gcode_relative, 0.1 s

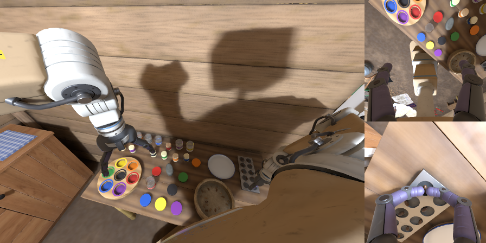R 93 -533 11, 0 0 -100, 12 99 0, 2, tips 0 -10 130, 0 9 131. L 348 -15 397, 0 0 -100, 0 -100 0, 126, tips 0 75 146, 0 -74 147. Base. Head -32 42. Camera 85 -49 752, 63 -39 -67, -53 -85 0

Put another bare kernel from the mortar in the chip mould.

T1 G91 G1 X0.0 Y0.0 Z0.0 A0.0 B0.0 C0.0 S0.0
T1 M100 (thumb) 0.0 -1.1 1.1
T1 M100 (index) 0.0 2.9 2.0
